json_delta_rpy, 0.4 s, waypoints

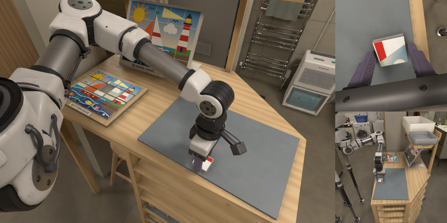R 560 -187 28, -1 -1 -100, -100 8 1, 54. Base. Camera 222 -266 539, 62 36 -69, 50 -87 -1

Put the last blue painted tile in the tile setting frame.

{"arm": {"position": {"x": 0.0, "y": 0.0, "z": 8.0}, "grip": 0.39}, "base": {"forward": -0.3, "left": 0.0, "turn_left": 0.0}}
